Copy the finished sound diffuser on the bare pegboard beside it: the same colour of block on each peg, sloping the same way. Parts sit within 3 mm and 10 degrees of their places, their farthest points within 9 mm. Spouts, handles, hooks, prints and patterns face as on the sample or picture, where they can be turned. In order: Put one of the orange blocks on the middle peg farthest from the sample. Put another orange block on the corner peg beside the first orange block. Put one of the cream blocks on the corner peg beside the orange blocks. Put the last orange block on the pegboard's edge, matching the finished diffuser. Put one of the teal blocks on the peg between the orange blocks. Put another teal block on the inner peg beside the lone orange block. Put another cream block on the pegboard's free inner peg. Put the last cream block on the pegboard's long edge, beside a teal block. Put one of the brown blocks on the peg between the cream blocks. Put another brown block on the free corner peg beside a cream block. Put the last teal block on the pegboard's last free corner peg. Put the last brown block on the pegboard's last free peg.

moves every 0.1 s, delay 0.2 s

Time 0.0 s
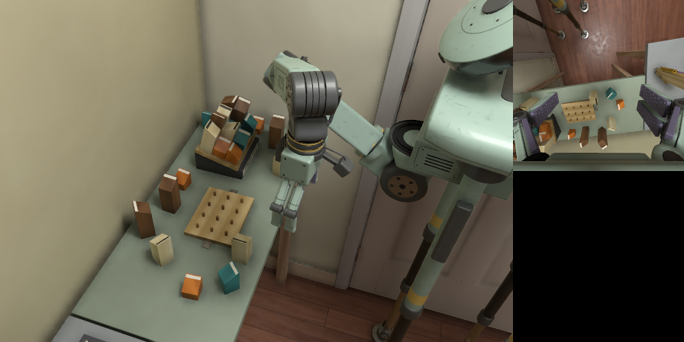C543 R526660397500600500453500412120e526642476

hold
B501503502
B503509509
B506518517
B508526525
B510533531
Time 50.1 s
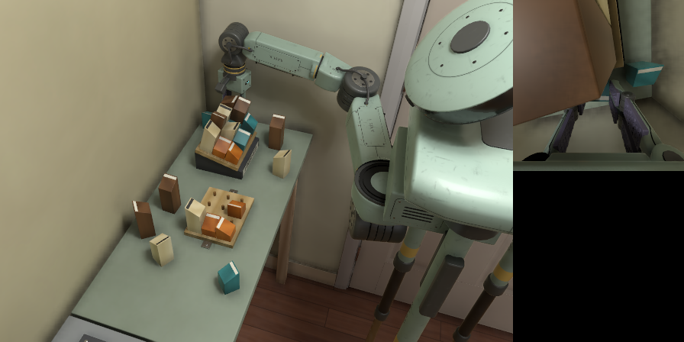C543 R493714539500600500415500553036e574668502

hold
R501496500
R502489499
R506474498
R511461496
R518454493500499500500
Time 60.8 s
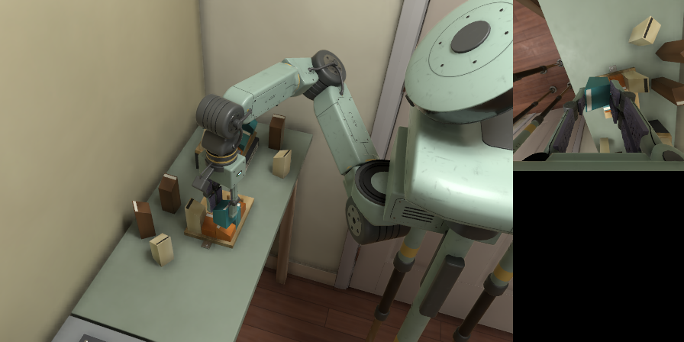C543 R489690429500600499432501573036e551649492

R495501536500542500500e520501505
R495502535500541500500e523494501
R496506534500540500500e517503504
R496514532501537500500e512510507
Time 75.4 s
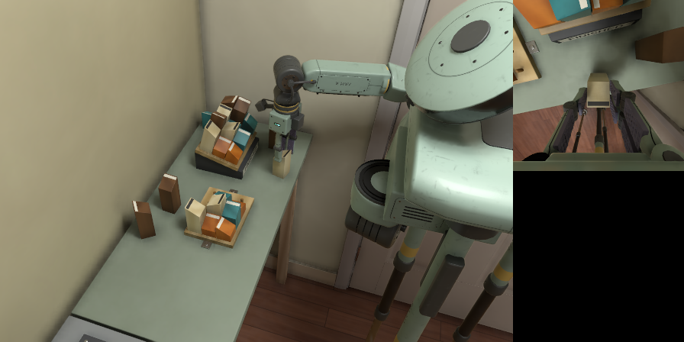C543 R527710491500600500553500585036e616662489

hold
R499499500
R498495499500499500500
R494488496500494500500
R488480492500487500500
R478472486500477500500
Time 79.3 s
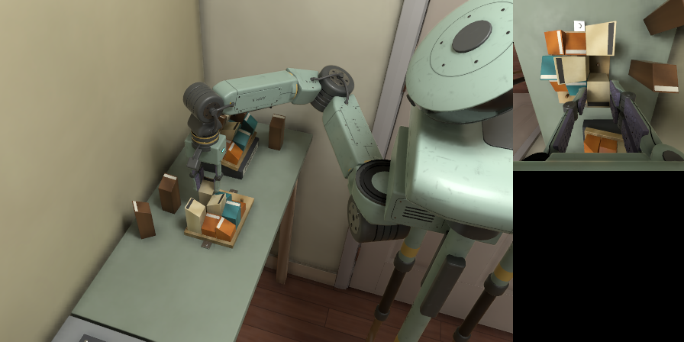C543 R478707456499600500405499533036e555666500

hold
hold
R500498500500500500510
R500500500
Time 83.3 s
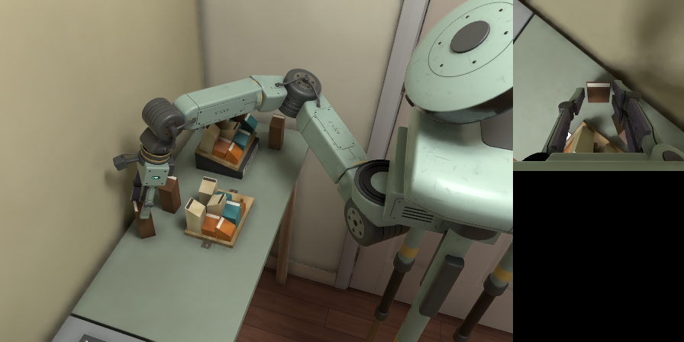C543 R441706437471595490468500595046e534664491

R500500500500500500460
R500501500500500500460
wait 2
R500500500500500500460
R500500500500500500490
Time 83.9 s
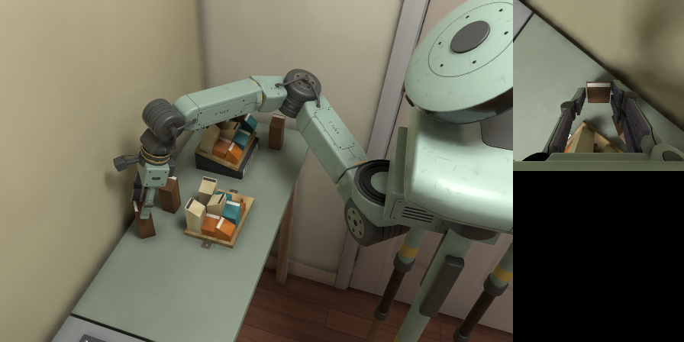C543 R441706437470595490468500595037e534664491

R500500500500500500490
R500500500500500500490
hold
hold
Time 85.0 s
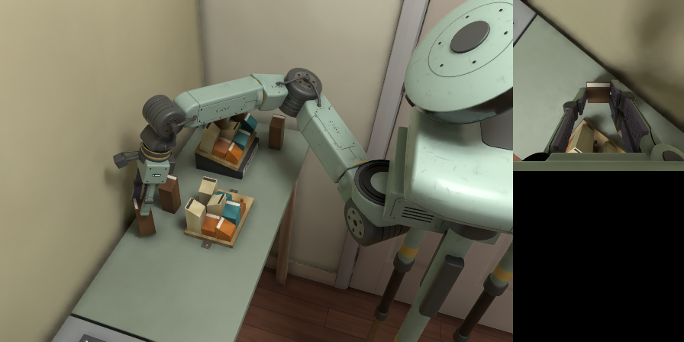C543 R442701437471595489464500593036e535662491

R541452515500468499500
R548453517500463499500
R550460517500462499500
R546477516501464500500
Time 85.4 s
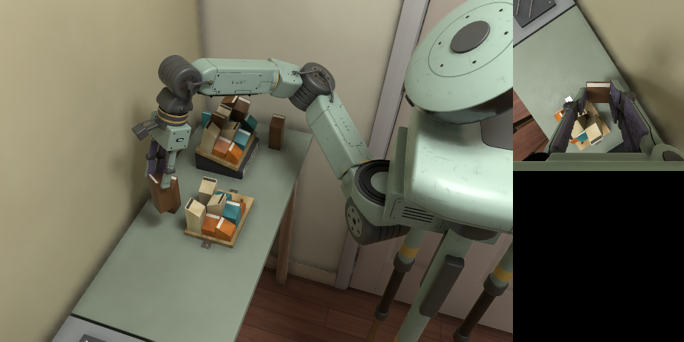C543 R458681443478595478429500571036e544661495

R536497513500471499500e520505508
R524510508500481499500e518502506
R513513504500490499500e514500504
R505509501e507498501
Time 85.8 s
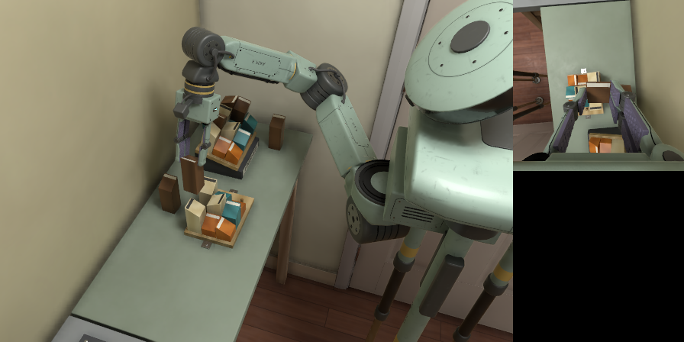C543 R474678448489595471406499535036e552663498

hold
hold
hold
R499506500500499500500
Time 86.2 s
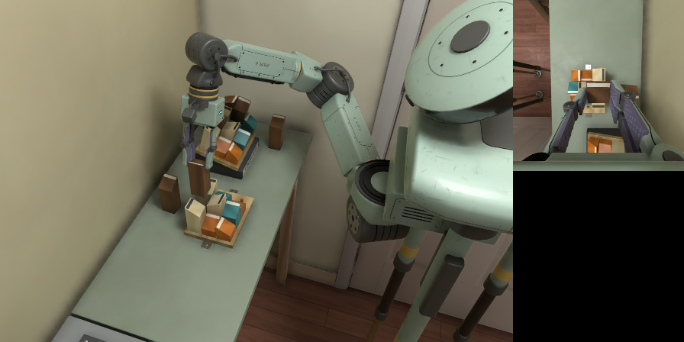C543 R475679448490595471406500533036e554663498

R499514500
R499524500500500499500
R500530500
R501532500
R501530500
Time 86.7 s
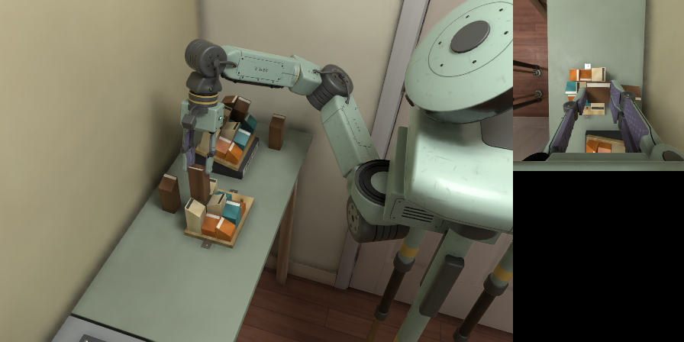C543 R474688448491595471405501532036e555668500

R501524500
R501518500
R500515501
R500515500
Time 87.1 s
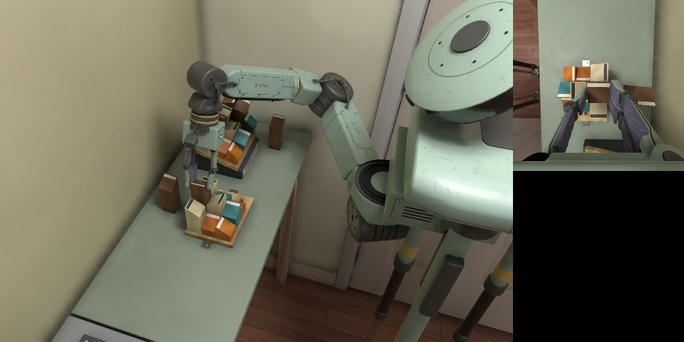C543 R475698448491595471405501532036e556674502

R500515500
R500516500
R500514500
R500514499
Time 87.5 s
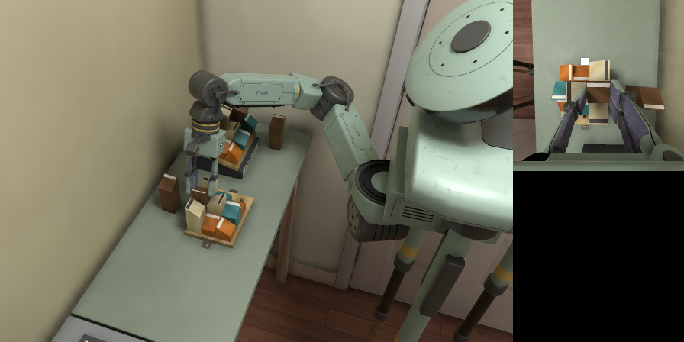C543 R475703448490595471405500532036e557676502

R500510499
R500505499
R500501499
R500498499
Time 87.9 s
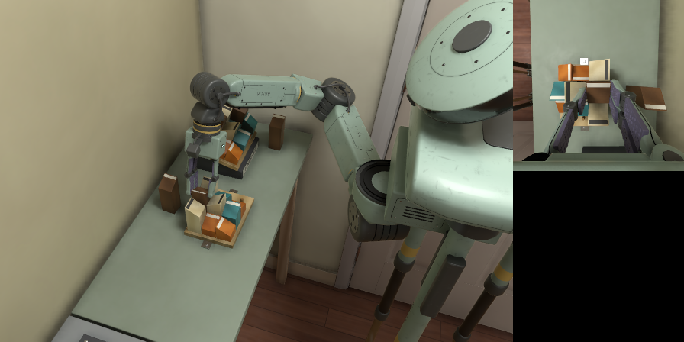C543 R475703448490595470405500533036e558677502

R500497499
hold
hold
hold
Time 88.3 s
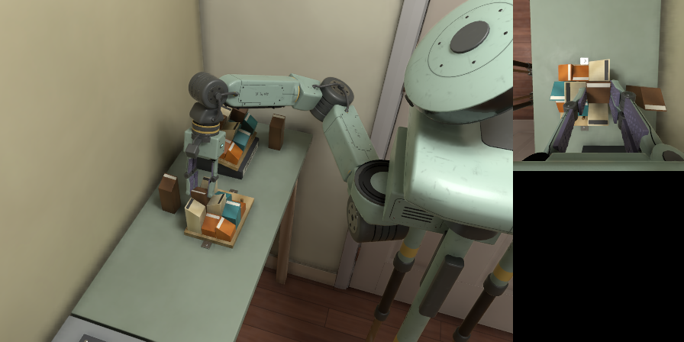C543 R475703448491595471405501532036e557676502

R500499500500500500510
R500499500500500500508
R500492501
R500485501
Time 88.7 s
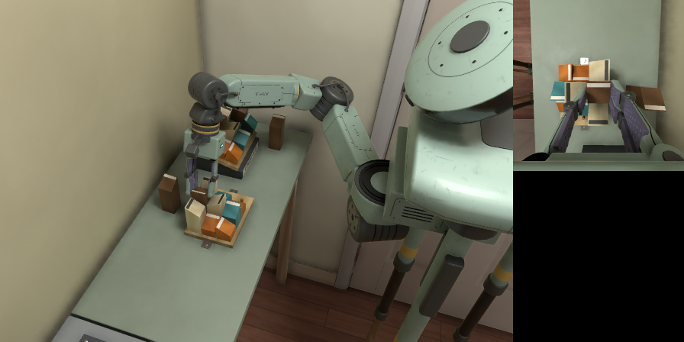C543 R475703448490595471405500532040e557676502

R500481500
R500482500
R501489501502500500500
R501496503504500499460
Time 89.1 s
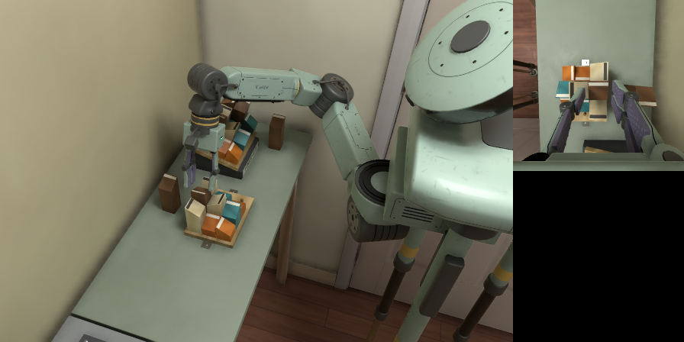C543 R475695448491595472405500532044e556672501

R504500507509500497460
R506501510513500496460
R508501511516500495460
R508500511515500495500
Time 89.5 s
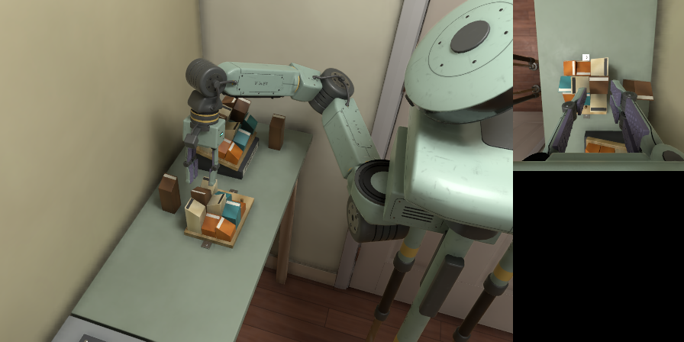C543 R477695451495599486405500532028e555666500

R505500508511500496500
R503501505507500498500
R501507502503500499500
R501513501
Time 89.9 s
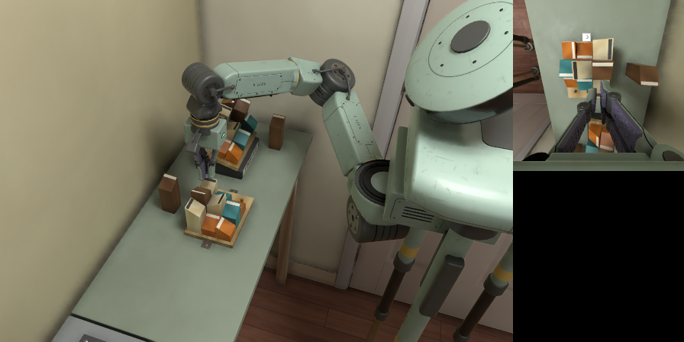C543 R479695454500600500405499532000e554659497

R500516501
R500516500
R500516500
R500515500
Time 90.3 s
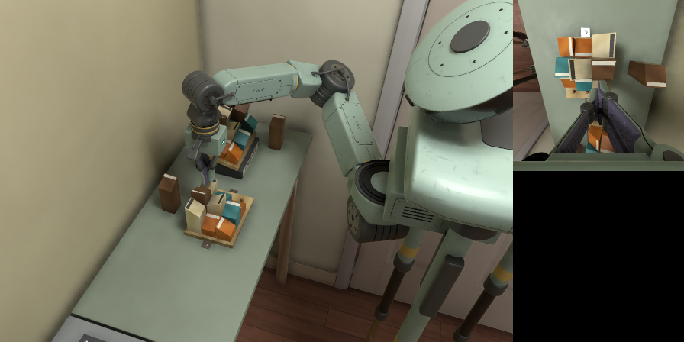C543 R479702454500600500405500532000e555662498

R500511500
R499512499
R499508499
R499503499
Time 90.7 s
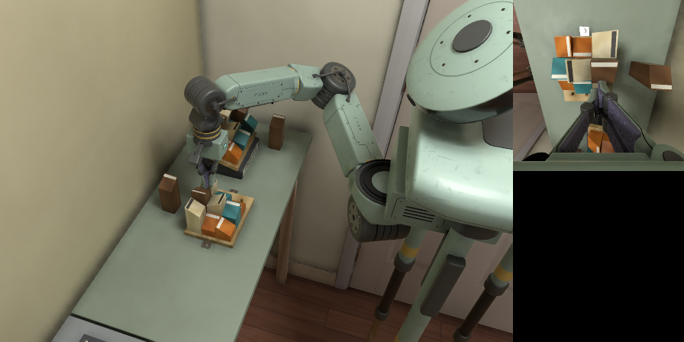C543 R479703455499600499405499533000e555664499

R499499499
R499496499
R499495499
R500497500
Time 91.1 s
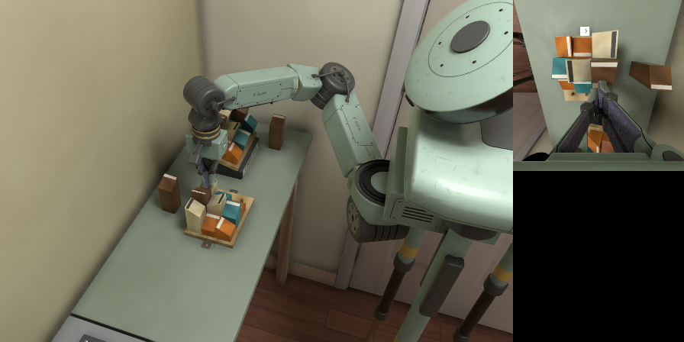C543 R479702454500600500405500532000e555663499

hold
hold
R500497500
R499494500500499500500
R496488500500494500500
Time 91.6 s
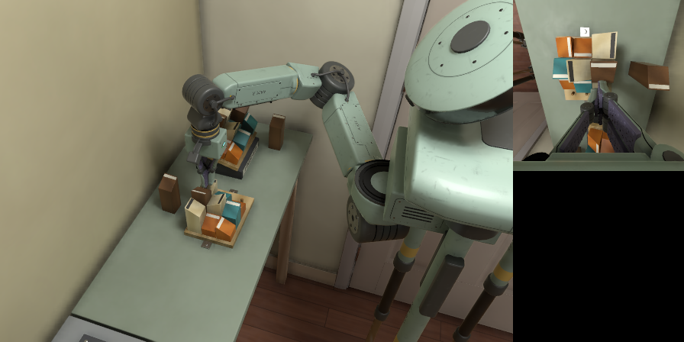C543 R479701454500600500405500532000e555662498

R492484501500487500500
R486485502500477500500e487490493
R480490502500468500540e486488492
R476495502501462500540
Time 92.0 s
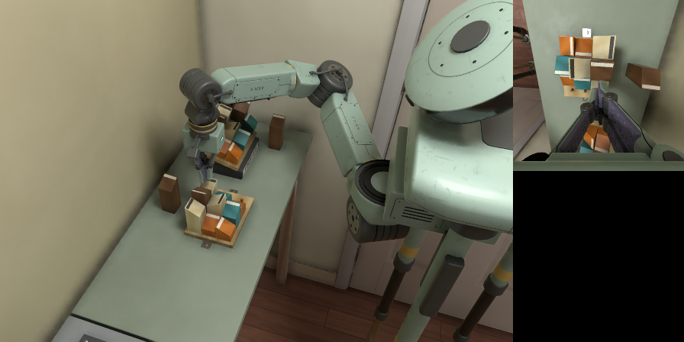C543 R477696455500600500402500520000e551660497

R475499503501460500540e476506494
R475501503500460500540e481498492
R475500503500460501540e482498492
R475499502500459501537e479505493
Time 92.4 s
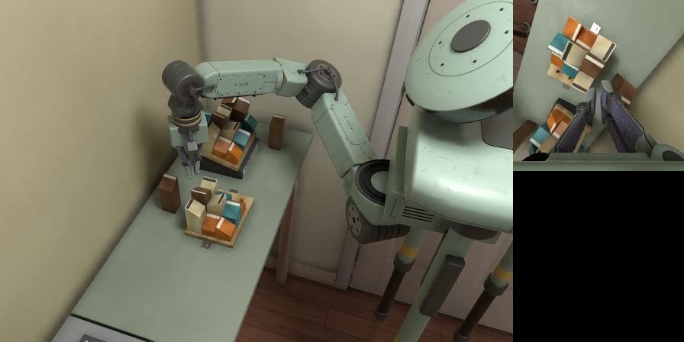C543 R465694456501600500409501458019e543659494

R475501502500460500500e480503492
R478502503500465500500e486495491
R483500502501471501500e489496493
R489501501500481501500e492501496
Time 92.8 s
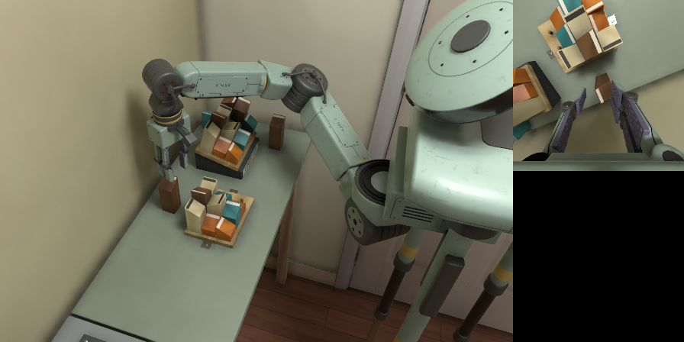C543 R455694457501600500445500417055e535659490

R494502500500490501500
hold
hold
hold
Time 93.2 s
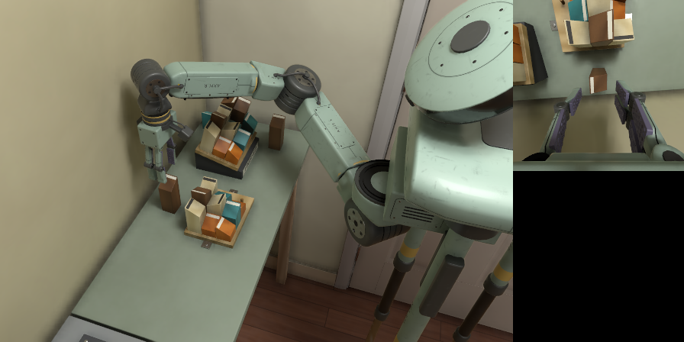C543 R452695458500600500461500408056e532659489

hold
R499502500
R499506500
R500515500
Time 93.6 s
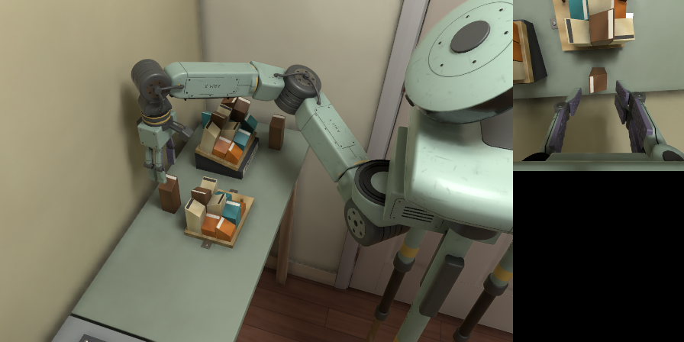C543 R452695457500600500461500408056e533659489

R500523500
R500526500
R500525500500500500460
R501518501500500500460
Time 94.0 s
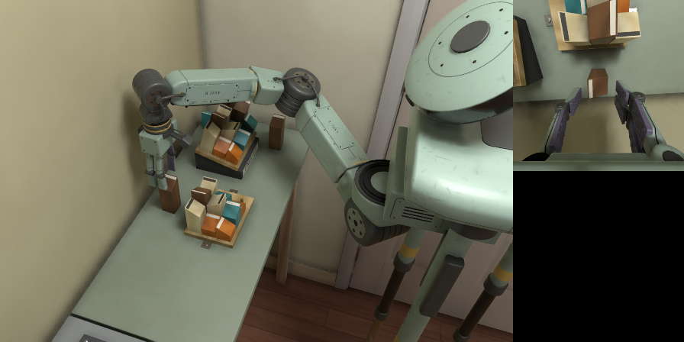C543 R452703457500600500461500408056e533664491

R500509501500500500460
R500504500
hold
hold
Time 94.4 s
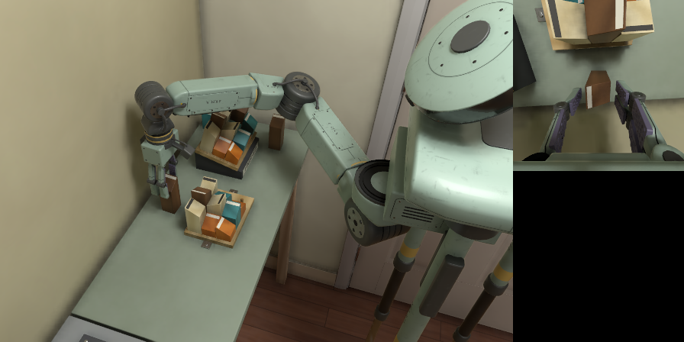C543 R452708458500600500461500408056e533666492

R500499500500500500460
R500500500500500500460
R500500500500500500461
hold
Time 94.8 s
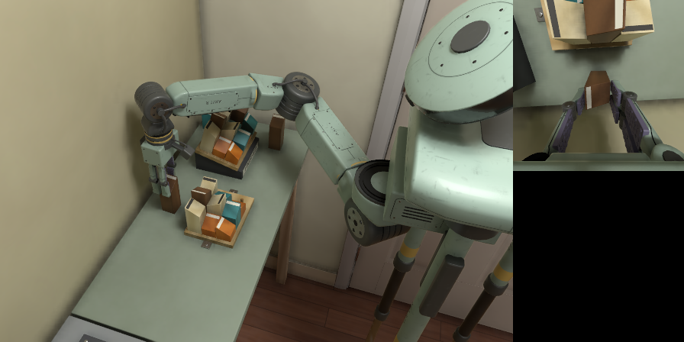C543 R452708458500600500461500408037e533666492

hold
R500496500
R501489501500501500500
R504474502500506500500
